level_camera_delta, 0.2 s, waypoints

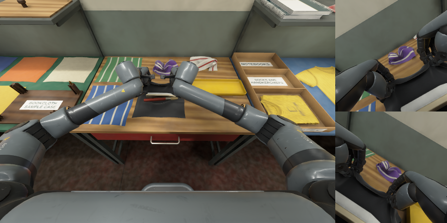R 26 482 528, -16 98 14, 0 -14 99, 0, tips 17 43 121, 24 57 124, 6 55 124, -13 52 121. L -106 482 529, 15 98 14, 0 15 -99, 0, tips 17 -43 121, 24 -57 124, 6 -55 123, -13 -52 121. Base. Head 0 55. Camera 1304, 0 82 57, 100 0 0

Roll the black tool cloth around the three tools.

R500502502499500499500t502512495i499491496m500497499r500500500 L500501502498500500500t502488495i499510496m500503498r500500500 B500500500
